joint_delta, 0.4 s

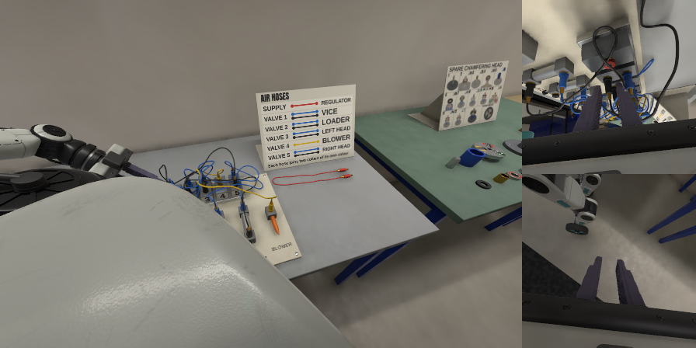R joints 104 107 -86 109 113 -105 99, 270 -461 195, 0 34 -94, 100 0 0, 27. L joints 71 141 -106 107 149 -63 -107, 158 506 101, 53 -47 -71, 67 74 0, 27. Torso joints 339. Base. Head 45 45. Camera 128 57 511, 50 50 -71, 71 -71 0

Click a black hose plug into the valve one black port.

L418504636433484367621501 B500500500
